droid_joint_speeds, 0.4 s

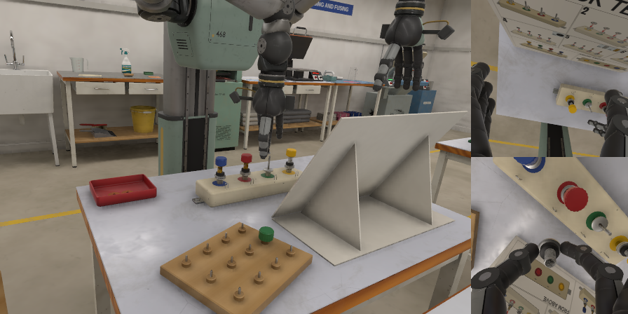R joints 104 34 -113 117 -71 2 44, 458 -152 140, 1 0 -100, -60 80 0, 23, tips 0 -21 145, 23 104 128, 0 20 147, -23 104 128. L joints 123 8 -126 73 -71 40 -119, 620 94 312, 0 0 -100, 0 -100 0, 126, tips 0 76 145, 23 -74 147, 0 -74 147, -23 -74 147. Torso joints 787. Base. Camera 982 -713 357, -71 63 -30, 65 76 7

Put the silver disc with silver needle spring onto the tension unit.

[-0.13, -0.42, 0.08, 0.16, 0.02, -0.14, 0.57, 0.93, 0.000, 0.000, 0.000, 0.000, 0.000, 0.000, 0.000, 0.000, 0.000, 0.000, 0.000, 0.000, 0.00, 0.00, 0.00, 0.00, 0.00, 0.00, 0.00, 0.00, 0.000, 0.000, 0.000, 0.000, 0.000, 0.000, 0.000, 0.000, 0.000, 0.000, 0.000, 0.000, 0.002, 0.000, 0.000, 0.000]
